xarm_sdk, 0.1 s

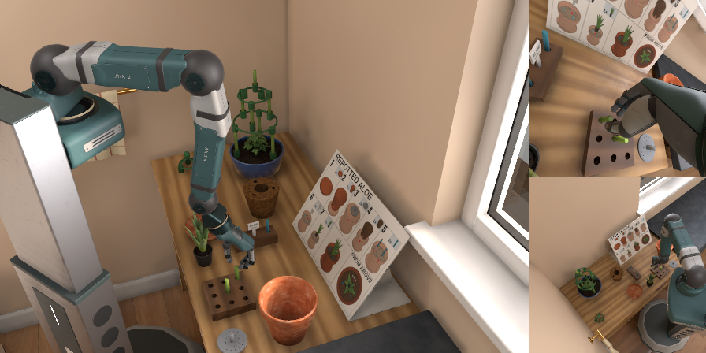R 223 -338 99, -8 19 -98, 39 -90 -21, 20, tips 15 29 124, 21 64 126, 4 64 126. Base. Camera -568 -1023 1164, 65 47 -60, 57 -82 -3
arm.set_servo_cartesian([222.8, -338.0, 99.1, -168.1, 0.0, 23.4])
arm.set_gripper_position(175)
arm.move_thumb(15.3, 29.0, 124.2)
arm.move_index(20.7, 63.8, 125.6)
arm.move_middle(3.6, 63.8, 125.7)
base.move(0.0, 0.0, 0.0)

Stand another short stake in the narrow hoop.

arm.set_servo_cartesian([223.9, -336.9, 79.8, -168.2, 0.0, 23.8])
arm.set_gripper_position(107)
arm.move_thumb(15.3, 33.0, 124.2)
arm.move_index(20.6, 58.3, 125.5)
arm.move_middle(3.6, 57.9, 125.7)
base.move(0.1, 0.0, 0.0)
